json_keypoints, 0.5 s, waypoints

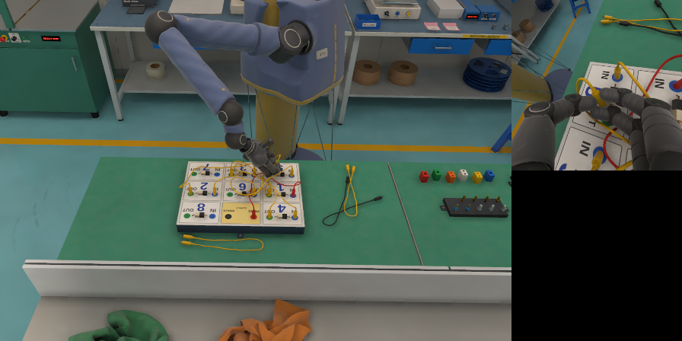R 380 -617 84, 18 63 -76, 82 -52 -24, 0, tips 0 -11 160, 15 13 162, -15 1 157. Base. Camera 1166 -1550 1194, -50 53 -68, 71 70 2
{"arm": {"points": [358.6, -692.6, 174.6, 372.1, -611.9, 86.3, 388.5, -622.3, 81.5], "thumb": [0.0, -10.7, 159.6], "index": [15.2, 12.8, 161.9], "middle": [-15.2, 0.6, 157.3]}, "base": [0.0, 0.0, 0.000]}

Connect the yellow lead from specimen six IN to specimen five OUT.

{"arm": {"points": [351.3, -706.2, 161.4, 364.6, -625.6, 72.9, 381.0, -636.0, 68.2], "thumb": [0.0, -2.2, 154.1], "index": [15.2, 1.3, 156.4], "middle": [-15.2, -0.1, 157.3]}, "base": [0.0, 0.0, 0.001]}
